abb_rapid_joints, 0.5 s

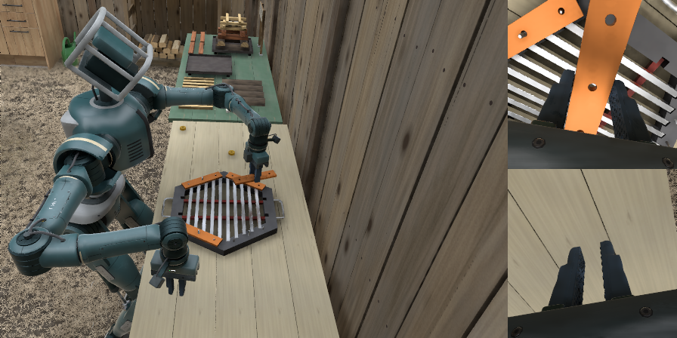R joints 98 88 -94 110 -88 94 -68, 365 -444 140, -1 0 -100, -100 -1 1, 18. L joints 87 27 -83 86 87 -95 89, 506 104 132, 0 0 -100, 50 -87 0, 36. Torso joints 373. Base. Camera 584 -1095 1037, -6 81 -59, 99 12 7
T_ROB_R: MoveAbsJ [97.9,87.9,-94.3,109.9,-88.2,93.5,-68.5], vmax, fine, tool0;
T_ROB_R: g_MoveTo 17.6;
T_ROB_L: MoveAbsJ [86.9,26.6,-83.4,86.1,86.7,-95.2,89.1], vmax, fine, tool0;
T_ROB_L: g_MoveTo 35.9;
Set_torso [372.9];
Set_base [0.0,0.0,0.0];

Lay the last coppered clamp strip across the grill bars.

T_ROB_R: MoveAbsJ [97.7,88.0,-94.6,109.9,-88.3,93.0,-68.5], vmax, fine, tool0;
T_ROB_L: MoveAbsJ [87.5,5.0,-83.9,68.8,85.4,-94.4,99.7], vmax, fine, tool0;
T_ROB_L: g_MoveTo 0.4;
Set_torso [375.6];
Set_base [0.0,0.1,0.0];
